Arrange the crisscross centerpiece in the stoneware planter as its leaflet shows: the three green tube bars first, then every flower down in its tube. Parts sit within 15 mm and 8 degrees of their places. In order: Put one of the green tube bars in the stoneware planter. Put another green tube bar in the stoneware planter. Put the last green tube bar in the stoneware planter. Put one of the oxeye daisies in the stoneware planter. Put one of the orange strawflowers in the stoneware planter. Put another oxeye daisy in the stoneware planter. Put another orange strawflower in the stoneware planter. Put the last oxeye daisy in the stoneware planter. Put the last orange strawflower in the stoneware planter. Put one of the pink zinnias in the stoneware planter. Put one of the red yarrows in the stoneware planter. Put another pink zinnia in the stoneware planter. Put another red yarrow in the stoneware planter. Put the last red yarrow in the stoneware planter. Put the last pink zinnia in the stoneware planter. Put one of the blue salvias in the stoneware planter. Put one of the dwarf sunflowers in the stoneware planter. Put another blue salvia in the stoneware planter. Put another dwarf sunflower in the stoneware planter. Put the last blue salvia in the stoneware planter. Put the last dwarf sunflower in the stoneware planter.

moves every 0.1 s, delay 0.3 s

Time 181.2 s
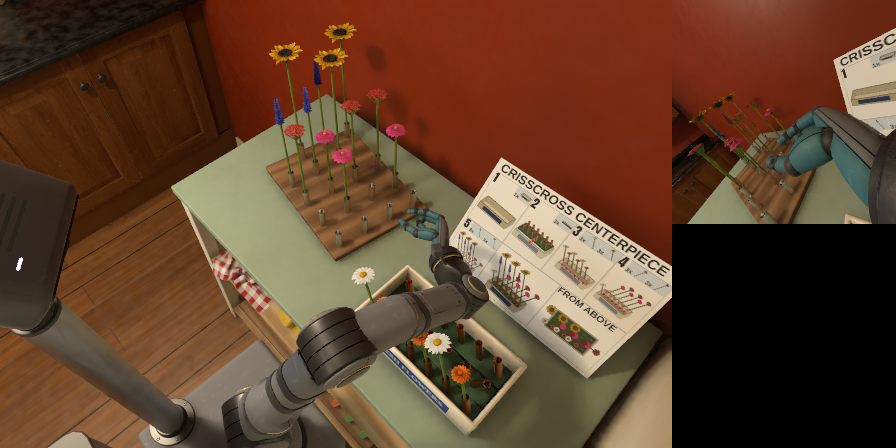C555 R531695396423520560562504578011t512522605i513556606m505537562e496650307

R468517562501500501500
R468517561501500501500
R471515553
R476512542501500501500
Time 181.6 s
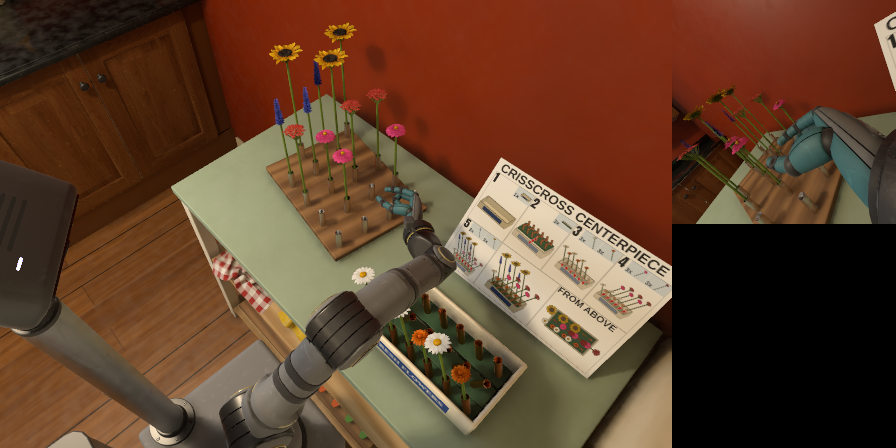C555 R521701416422518560561504579011t512522605i513556606m505537562e499655315

R484507527
R492504514
hold
hold
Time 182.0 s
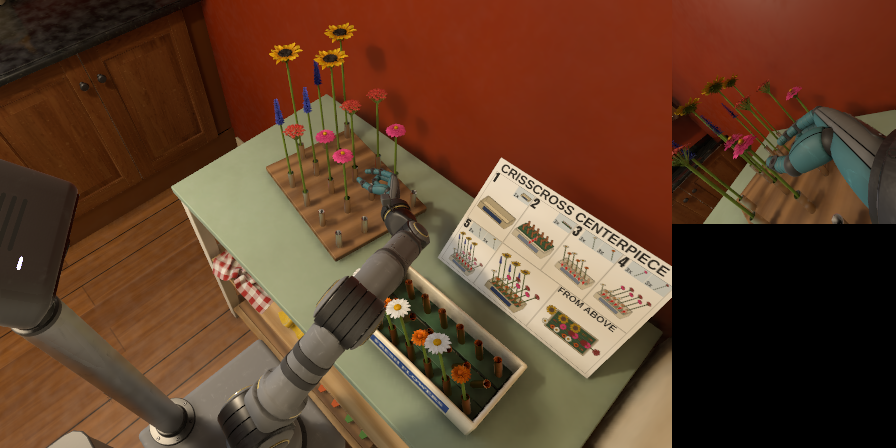C555 R511706434421516559561504579011t512522605i513556606m505537562e501661325

hold
R494500504
R488501509
R483502513
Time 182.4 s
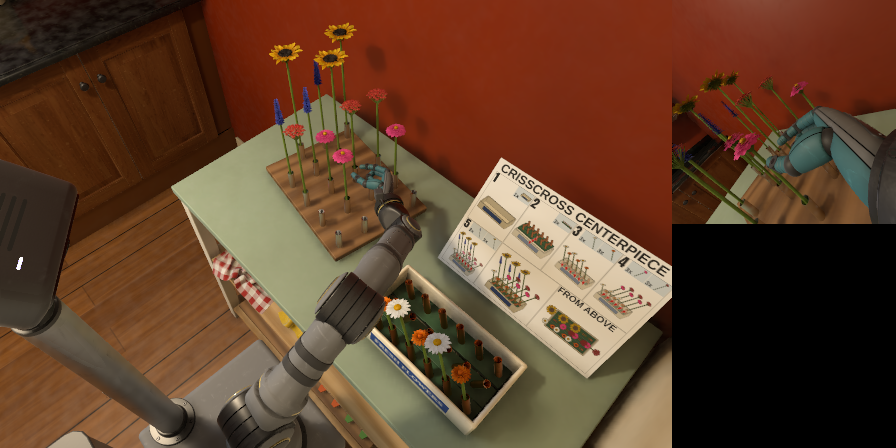C555 R509707437421516560561504579011t512522605i513556606m505537562e501663327

R482502514
R483502513
R484502512
R489501508
